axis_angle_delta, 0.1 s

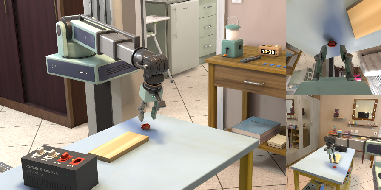R 236 579 67, -12 -31 -94, 91 -40 2, 41. Base. Camera 1514 1700 686, -71 -63 -30, -66 75 -4

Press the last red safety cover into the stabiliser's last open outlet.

position: -0.7 -0.3 -0.9; rotation: 0.04 0.54 0.84 2.1
base: 0.0 0.0 0.0
